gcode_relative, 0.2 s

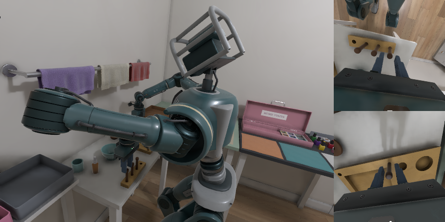R 487 -279 58, 0 1 -100, 1 -100 -1, 30. L 276 153 96, 1 -1 -100, 0 100 -1, 30. Base. Camera -52 633 586, 32 -88 -36, -92 -38 10

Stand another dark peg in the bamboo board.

T1 G91 G1 X-0.4 Y0.3 Z4.3
T2 G91 G1 X-0.2 Y0.0 Z-13.5
